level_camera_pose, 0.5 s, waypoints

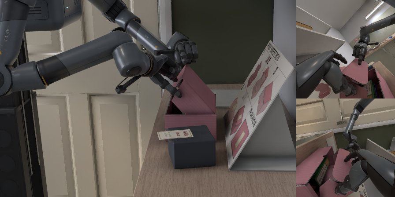R 69 341 1349, 72 66 20, 2 -32 95, 53, tips 17 -1 124, 28 94 125, 6 44 75, -13 41 67. L 108 324 1485, 8 67 -74, -8 75 66, 52, tips 18 0 124, 28 -93 125, 6 -44 75, -13 -40 67. Base. Camera 506, -1 27 96, 100 5 0
R517585587572566520502468595053t500500500i500500500m500500500r500500500 L527581621508567426492575566052t500500500i500500500m500500500r500500500 B500500500

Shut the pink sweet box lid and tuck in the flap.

R516590588575564514504473596045t500506501i499492501m500500498r500500498 L526585621508569428492572569051t499498500
